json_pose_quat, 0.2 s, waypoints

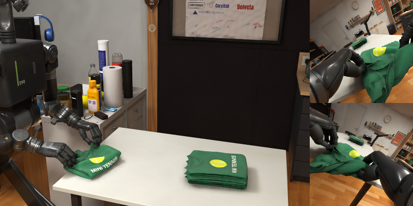R 326 -112 829, 48 29 -83, 87 0 50, 4, tips 17 42 122, 20 62 126, 4 61 126, -13 54 122, -28 55 109. L 361 32 845, 49 -21 -85, -86 5 -51, 0, tips 18 -48 121, 22 -59 126, 5 -55 124, -13 -51 122, -27 -53 110. Base. Camera 1073 -1231 1531, -30 90 -32, 95 32 0
{"right": {"position": [0.326, -0.112, 0.829], "rotation": [0.079, 0.650, 0.701, 0.281], "gripper": 0.004, "thumb": [0.017, 0.042, 0.122], "index": [0.020, 0.062, 0.126], "middle": [0.004, 0.061, 0.126], "ring": [-0.013, 0.054, 0.122], "little": [-0.028, 0.055, 0.109]}, "left": {"position": [0.361, 0.032, 0.845], "rotation": [0.115, -0.643, 0.714, -0.251], "gripper": 0.000, "thumb": [0.018, -0.048, 0.121], "index": [0.022, -0.059, 0.126], "middle": [0.005, -0.055, 0.124], "ring": [-0.013, -0.051, 0.122], "little": [-0.027, -0.053, 0.110]}, "base": [0.000, 0.000, 0.000]}

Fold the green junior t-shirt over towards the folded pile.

{"right": {"position": [0.326, -0.112, 0.828], "gripper": 0.000, "thumb": [0.019, 0.065, 0.111], "index": [0.020, 0.043, 0.118], "middle": [0.004, 0.051, 0.121]}, "left": {"position": [0.360, 0.031, 0.861], "rotation": [0.107, -0.646, 0.715, -0.247], "thumb": [0.019, -0.066, 0.111], "index": [0.020, -0.041, 0.118], "middle": [0.005, -0.049, 0.121], "ring": [-0.013, -0.052, 0.122]}}
